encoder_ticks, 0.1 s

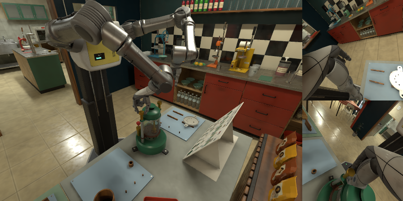R joints 100 24 -126 75 -42 81 18, 522 -72 286, 0 0 -100, -89 -46 0, 11, tips 15 32 134, 17 70 135, 7 47 78, -11 44 68. L joints 96 58 -113 100 -76 93 3, 491 292 342, 0 0 -100, 65 -76 0, 73, tips 9 10 133, 16 -112 134, 7 -47 80, -11 -43 71. Torso joints 909. Base. Camera 980 -506 700, -59 65 -48, 74 67 0
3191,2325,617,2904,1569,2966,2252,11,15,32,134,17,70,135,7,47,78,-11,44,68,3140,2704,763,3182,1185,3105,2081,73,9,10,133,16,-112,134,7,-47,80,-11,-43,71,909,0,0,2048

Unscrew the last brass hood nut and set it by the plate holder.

3211,2300,618,2918,1493,2984,2153,0,16,47,129,19,52,130,7,47,75,-11,44,65,3140,2704,763,3181,1185,3105,2080,73,8,10,133,16,-111,134,7,-47,79,-11,-43,71,909,0,0,2048
